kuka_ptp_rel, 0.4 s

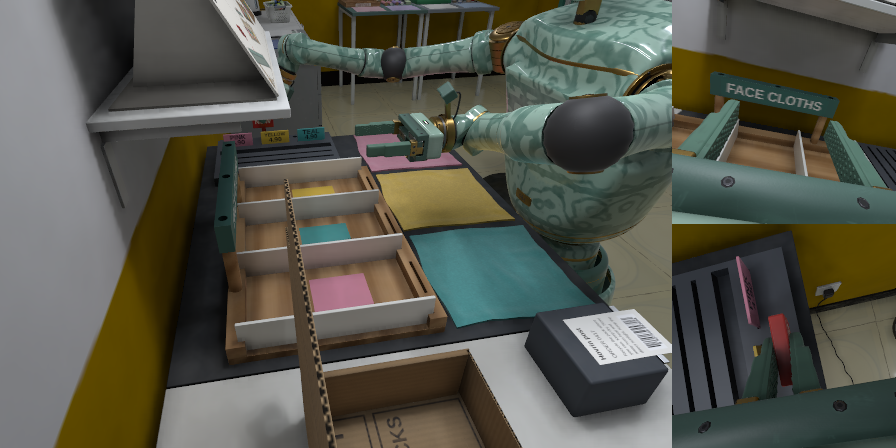R joints 85 42 -46 57 81 -89 35, 744 -439 92, 50 -3 -86, -5 -100 0, 13. L joints 116 27 -114 129 39 -121 152, 589 79 221, 100 -5 0, -5 -100 -1, 84. Torso joints 188. Base. Camera 800 751 522, -18 -80 -57, -97 23 -1

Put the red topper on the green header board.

R: PTP_REL {A1 0.70, A2 2.25, A3 1.38, A4 4.11, A5 4.73, A6 -4.46, A7 -1.77}
R: GRIP(0.0)
L: PTP_REL {A1 -0.01, A2 0.00, A3 0.02, A4 0.03, A5 0.03, A6 -0.05, A7 0.01}
